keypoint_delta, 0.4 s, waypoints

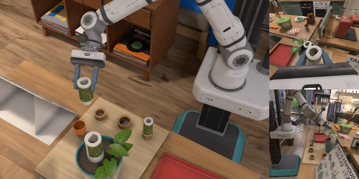R -163 793 716, -12 57 -81, -99 0 14, 47. Camera 1135, 1 75 66, 100 -1 0

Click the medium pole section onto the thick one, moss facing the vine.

R487501391564500527585501481
